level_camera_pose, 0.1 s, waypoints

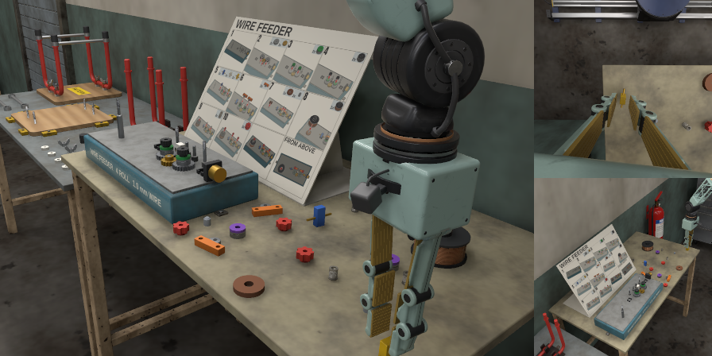R 163 424 532, 0 100 0, -50 0 87, 32. Base. Camera 1308, 0 38 92, 100 -1 0
R541606383500600500450500587032 B500500500

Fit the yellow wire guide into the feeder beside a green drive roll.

R541609383500600500450500587032
